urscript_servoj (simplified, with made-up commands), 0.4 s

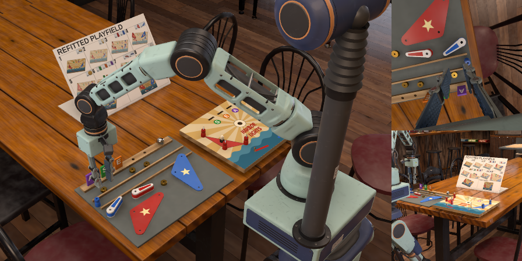R joints -39 48 -14 83 13 51 21, 533 283 105, 0 -1 -100, 0 100 -1, 30. Torso joints 365. Base. Camera -446 907 1154, 55 -57 -61, -72 -69 0
servoj([-0.6738, 0.8458, -0.2443, 1.4420, 0.2295, 0.8860, 0.3623])
rq_move(199)
set_torso([0.365])
set_base([0.000, 0.000, 0.0000])

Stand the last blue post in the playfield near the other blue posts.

servoj([-0.6927, 0.9421, -0.2266, 1.3587, 0.2405, 0.8637, 0.3998])
set_base([0.000, 0.000, -0.0001])
